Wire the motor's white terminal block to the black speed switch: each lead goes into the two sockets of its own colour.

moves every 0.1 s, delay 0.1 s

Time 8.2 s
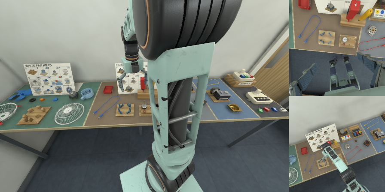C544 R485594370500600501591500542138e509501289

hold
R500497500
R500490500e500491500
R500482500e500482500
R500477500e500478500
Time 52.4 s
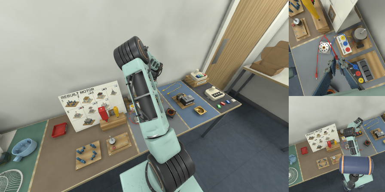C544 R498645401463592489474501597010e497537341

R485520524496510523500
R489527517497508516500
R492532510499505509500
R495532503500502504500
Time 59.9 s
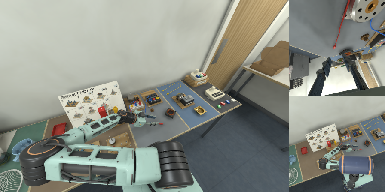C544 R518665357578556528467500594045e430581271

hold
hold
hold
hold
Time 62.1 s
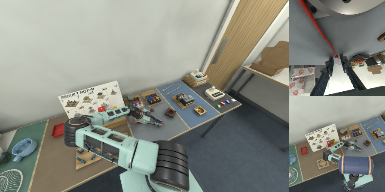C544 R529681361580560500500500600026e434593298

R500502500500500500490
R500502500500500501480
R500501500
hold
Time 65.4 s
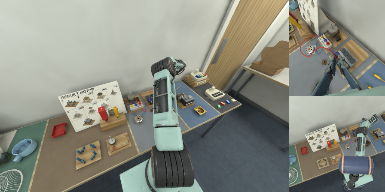C544 R527649426442581499499500600010e525562356

R501539504e510530507
R499529501
R499518499
R500508499
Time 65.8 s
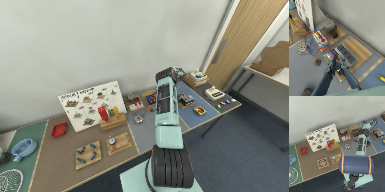C544 R527662427440580500499500600010e528571358

R500504499
hold
hold
hold
R498503500
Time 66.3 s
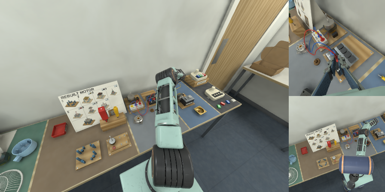C544 R527662427440580500499500600010e528571358

R497507499499500500500
R497507499
R499504500
R500503500
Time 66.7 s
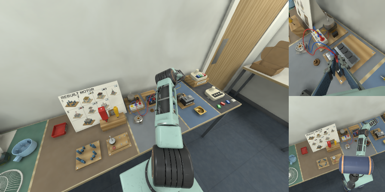C544 R526665426440580499499501600010e528573358

R500505500
R500507500
R500507500
hold
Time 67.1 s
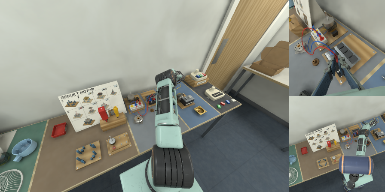C544 R526667426440580499499501600010e528574359

R500503500
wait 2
R500506500
R500509500
R500511500
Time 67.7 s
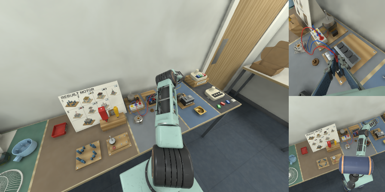C544 R526668427439580499499500600010e529575359

R500511500
R500514500
R500516500
hold
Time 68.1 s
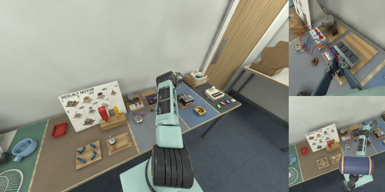C544 R526670427438579499499500600010e530577360

hold
R500514500
hold
R500515500
hold
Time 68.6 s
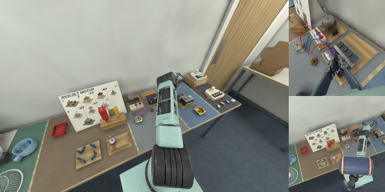C544 R526670427438578500499500600010e530577360

hold
R500511500
R500507500
R500502500
R500499500
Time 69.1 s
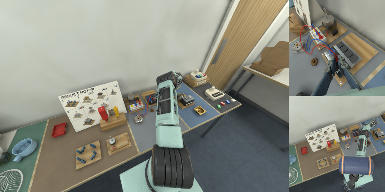C544 R526670427439579499499500600010e529576359

R500498500
hold
hold
R500498500500500500512
hold
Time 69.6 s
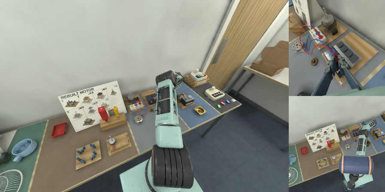C544 R526670426440580499500501600010e528575359

hold
R500501500
hold
hold
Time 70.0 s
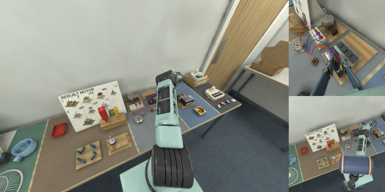C544 R526669426440580499500500600022e529575359

hold
R501495500
R503488500
R505478500e498490499
R505470500
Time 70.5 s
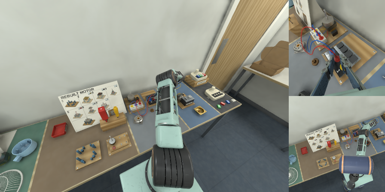C544 R527665426440580499500500600022e528572358

R504461500500500497500
R503457499500500493522
R497456498500499486500
R489460497499499478500
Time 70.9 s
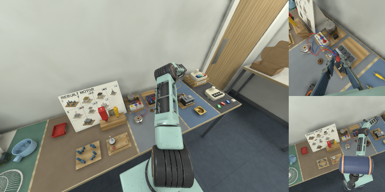C544 R529648426446584500500500600027e521558355

R478465495499499472500e432465480
R470470493499499468500
R466474492500498466500
R465476492501495467500
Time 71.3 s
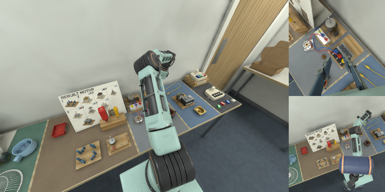C544 R519634424485599500499500600044e491545344

R468480492502489471500
R473484493503483475500e447503468
R479487493503477480500e456500467
R481489493504472483500e464493464
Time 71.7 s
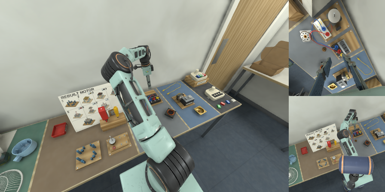C544 R506625420524597507480498598044e468544329

R484490494505470486500e473486461
R486491494506470488500e479482459
R487491494507469489500e485478458
R487491494508469490500
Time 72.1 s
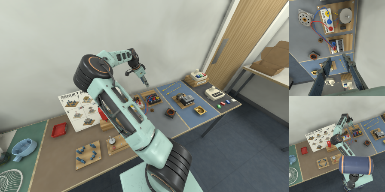C544 R499621417536589529439499579044e459536311

R487492494510470491500
R488492494511470492500
R490492495511470494500e532459474
R490492495511470495500e549456485
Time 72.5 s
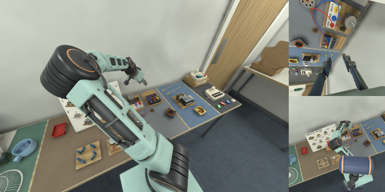C544 R494618415527578557410500543044e466521297

R490492496511470497500
R488492496511469499500e565467501
R489491497509470500500e564475506
R488490497507471501500e557483508
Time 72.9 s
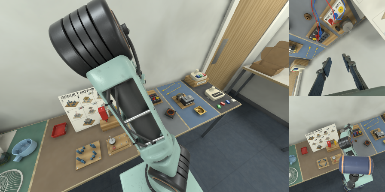C544 R489614412499566575400500499044e491507297

R489490498505473502500e547490509
R489492498503474502500e538495510
R491494498501474501500e530499512
R490495499500472501500e523503517
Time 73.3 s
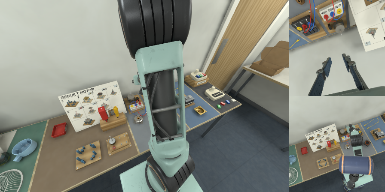C544 R484610411468560573409501460044e508504300

R488497499500469501500
R488499499500467501500
R487500499499466500500
R486500499499466500500
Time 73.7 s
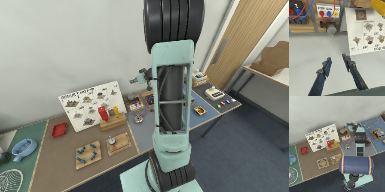C544 R479609410438560551437501422044e512509312

R485499499500467500500
R485499499500467501500
R484499498500467501500
R483499498500466501500
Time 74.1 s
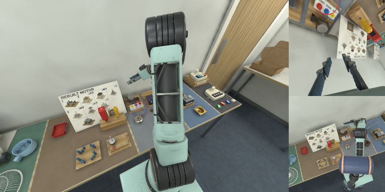C544 R472608409422561514482500402044e513520329

R482499499500467501500
R481498499500468501500
R480498498500470501500
R478498497501476501500
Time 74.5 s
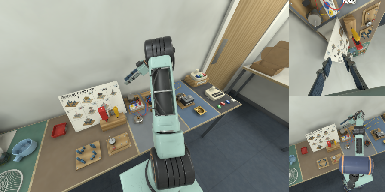C544 R464608408425561475531499405044e511539345

R477497495501482501500
R481497495500490501500
R487498497
R494499499
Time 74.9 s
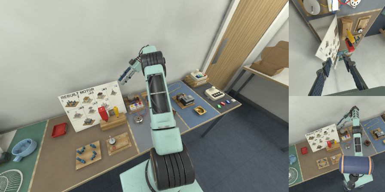C544 R456607406432561458552500415044e507547349

hold
hold
hold
hold
B500498500
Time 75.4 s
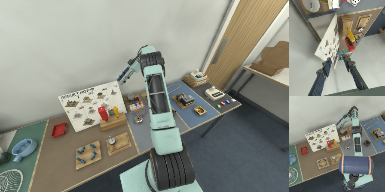C544 R455607406432560458552500415044e507547349

B500495500
R500500500 B500491500
B500489500
B500486500
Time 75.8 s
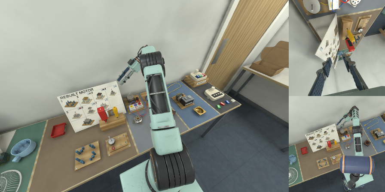C544 R455607406432560459552500415044e507547349

B500484500
B499481500
B499479500
B500476500
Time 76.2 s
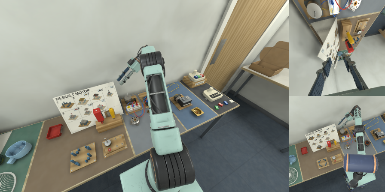C544 R455607406432560459552500415044e508547349

B500474500
B500473500
B500470500
B500468500
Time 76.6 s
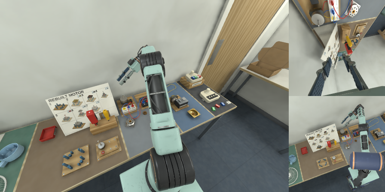C544 R455607406432560459552500415044e509547350

B500467500
B500466500
B500464500
B500463499
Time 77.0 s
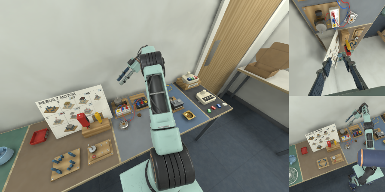C544 R455607406432560459552500415044e509547350

B500462499
B499461500
B499461500
B500461500
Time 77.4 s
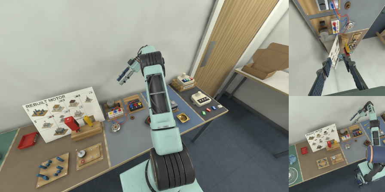C544 R455607406432560459552500415044e509547350

B500460500
B500460500
B500460500
B500460500
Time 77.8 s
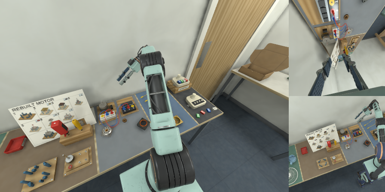C544 R455607406432560459552500415044e509547350

B500461500
B500462500
B500463500
B500465499
